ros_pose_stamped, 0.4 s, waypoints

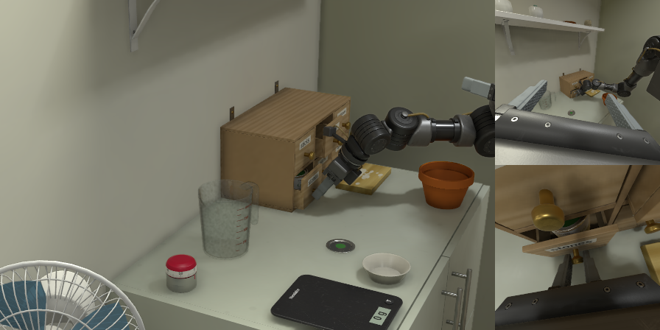R 448 -581 39, 40 -41 -82, -75 -66 -3, 21. L 449 36 476, 0 -100 -7, -98 1 -22, 110. Camera 1293 1054 845, -34 -86 -37, -93 37 1
right_pose: {position: {x: 0.4475, y: -0.5814, z: 0.0387}, orientation: {x: 0.868, y: -0.395, z: 0.280, w: 0.109}}
right_gripper: {position: 0.0209}
left_pose: {position: {x: 0.4494, y: 0.0363, z: 0.4761}, orientation: {x: 0.458, y: -0.570, z: 0.533, w: 0.425}}
left_gripper: {position: 0.1100}

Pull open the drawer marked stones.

right_pose: {position: {x: 0.4279, y: -0.5607, z: 0.0395}, orientation: {x: 0.868, y: -0.395, z: 0.279, w: 0.109}}
right_gripper: {position: 0.0000}
left_pose: {position: {x: 0.4488, y: 0.0360, z: 0.4762}, orientation: {x: 0.458, y: -0.571, z: 0.533, w: 0.425}}
